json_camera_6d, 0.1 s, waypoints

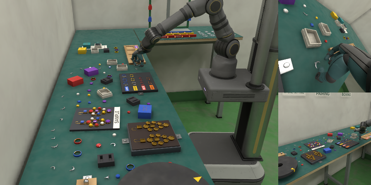R -8 -144 1387, 0 90 44, -62 -35 70, 14, tips 14 21 91, 14 58 92, 6 36 62. Base. Camera 504, 0 -90 -45
{"arm": {"position": [-0.008, -0.144, 1.387], "rotation": [-0.785, 0.275, -0.555, -0.620, -0.346, 0.705], "gripper": 0.014, "thumb": [0.014, 0.021, 0.091], "index": [0.014, 0.058, 0.092], "middle": [0.006, 0.036, 0.062]}, "base": [0.000, 0.000, 0.000]}

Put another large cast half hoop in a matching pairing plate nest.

{"arm": {"position": [-0.007, -0.142, 1.388], "rotation": [-0.784, 0.276, -0.555, -0.620, -0.346, 0.704], "gripper": 0.014, "thumb": [0.014, 0.021, 0.091], "index": [0.014, 0.058, 0.092], "middle": [0.006, 0.037, 0.062]}, "base": [0.000, 0.000, 0.000]}
